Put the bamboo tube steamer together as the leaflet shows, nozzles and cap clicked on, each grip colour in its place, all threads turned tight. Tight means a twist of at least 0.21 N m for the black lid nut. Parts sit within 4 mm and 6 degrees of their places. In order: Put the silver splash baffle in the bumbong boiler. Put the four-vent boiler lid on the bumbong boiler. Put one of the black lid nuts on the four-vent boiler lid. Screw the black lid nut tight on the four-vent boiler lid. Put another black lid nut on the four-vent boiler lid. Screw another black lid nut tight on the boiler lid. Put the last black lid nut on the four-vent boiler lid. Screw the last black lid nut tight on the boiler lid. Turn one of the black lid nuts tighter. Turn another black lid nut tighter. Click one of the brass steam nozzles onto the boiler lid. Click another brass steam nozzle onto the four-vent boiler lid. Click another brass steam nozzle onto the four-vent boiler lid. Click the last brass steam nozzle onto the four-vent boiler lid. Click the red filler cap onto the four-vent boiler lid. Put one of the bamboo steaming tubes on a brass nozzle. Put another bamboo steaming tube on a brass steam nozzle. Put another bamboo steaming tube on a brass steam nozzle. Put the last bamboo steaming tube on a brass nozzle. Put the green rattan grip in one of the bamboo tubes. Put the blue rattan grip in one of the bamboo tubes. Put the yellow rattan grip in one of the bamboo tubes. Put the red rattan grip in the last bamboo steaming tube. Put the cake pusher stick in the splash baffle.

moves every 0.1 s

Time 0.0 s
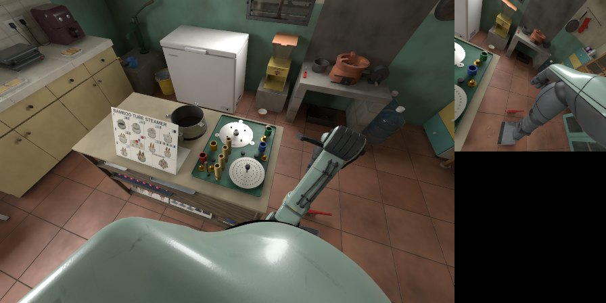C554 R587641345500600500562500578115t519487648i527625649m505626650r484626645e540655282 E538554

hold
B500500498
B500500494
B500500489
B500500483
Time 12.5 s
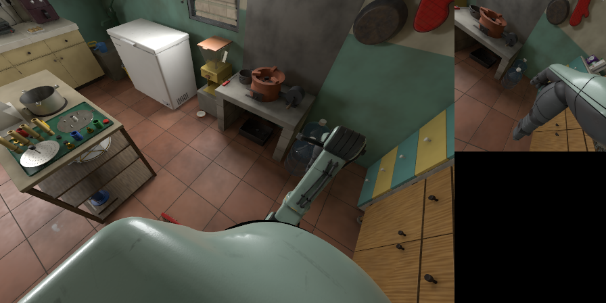C554 R587641345500600500562500578115t519487648i527625649m505626650r484626645e540654281 E538554

R499499499 B516500511
B513500509
B509500508
B506500507
hold
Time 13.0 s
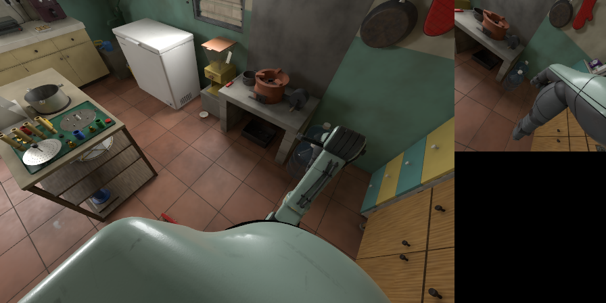C554 R587641345500600500562500578115t519487648i527625649m505626650r484626645e540654281 E538554

hold
hold
hold
hold
hold
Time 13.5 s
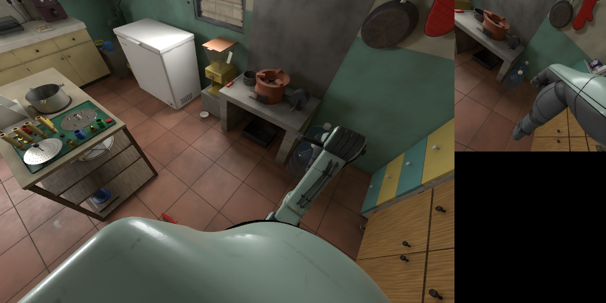C554 R587641345500600500562500578115t519487648i527625649m505626650r484626645e540654282 E538554

hold
hold
B501500501
B504500502
B507500505
B510500507
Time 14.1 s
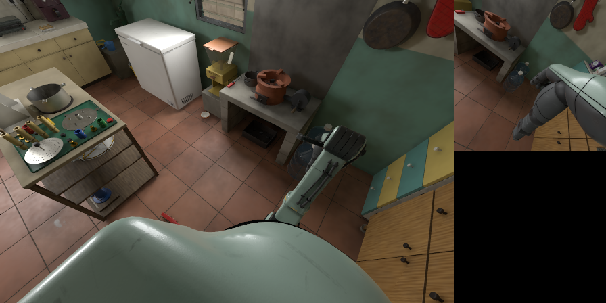C554 R587641346500600500562500578115t519487648i527625649m505626650r484626645e540655282 E538554

B513500509
B517500512
B520500514
B523500516
B526500519
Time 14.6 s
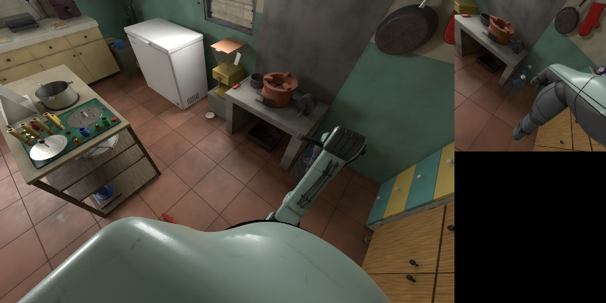C554 R587641345500600500562500578115t519487648i527625649m505626650r484626645e540655282 E538554

B529500521
R500500501 B531501524
B534501527
B538501527
B540501529
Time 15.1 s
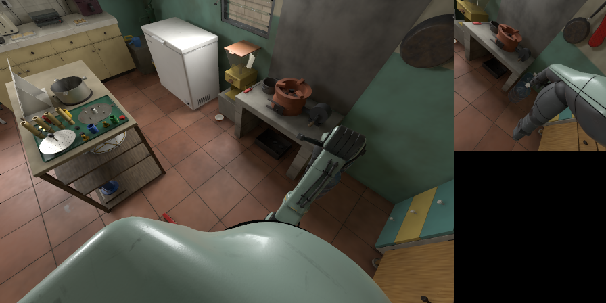C554 R587641346500600500562500578115t519487648i527625649m505626650r484626645e540654282 E538554

B543501533
B545501535
R499500501 B547502537
B550502539
B552502538
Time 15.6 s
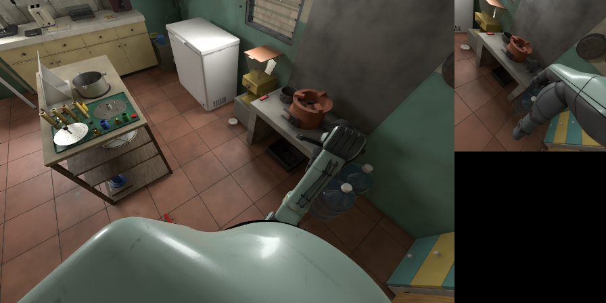C554 R587641346500600500562500578115t519487648i527625649m505626650r484626645e540654282 E538554

B554502540
B556502542
B558502544
B559503545
B560503547
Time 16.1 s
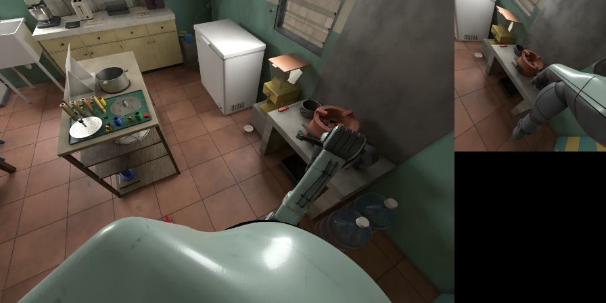C554 R587641346500600500562500578115t519487648i527625649m505626650r484626645e540654282 E538554

B562503546
B564503547
B564503548
B565503549
B566503550
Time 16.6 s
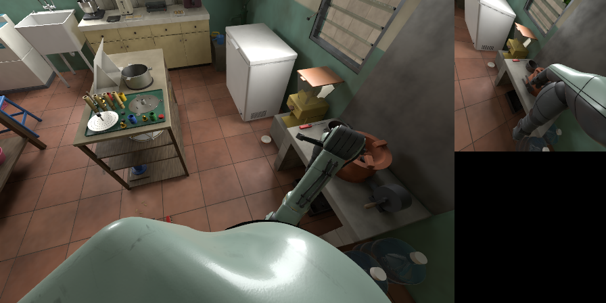C554 R587641346500600500562500578115t519487648i527625649m505626650r484626645e540654282 E538554

B567503551
B567504551
B567504551
B567503549
B567503549
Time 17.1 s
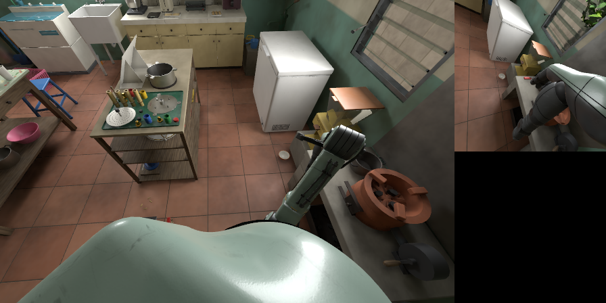C554 R587641346500600500562500578115t519487648i527625649m505626650r484626645e540654282 E538554

B567504551
B566504551
B566504549
B565503548
B565503547
